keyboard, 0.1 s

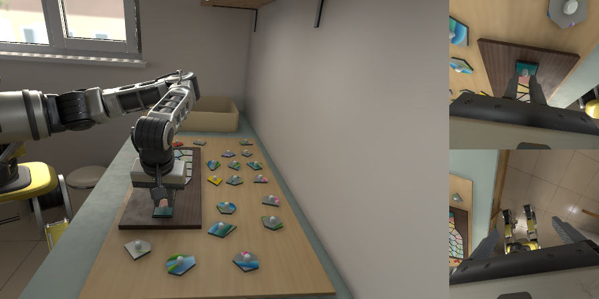R -505 99 282, 0 100 0, -80 0 -60, 110. L -123 374 532, 0 95 32, -100 0 -1, 22. Base. Camera 431, 3 39 92, 100 -7 0

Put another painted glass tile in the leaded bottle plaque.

L> d5 r5 w11 k1 e2
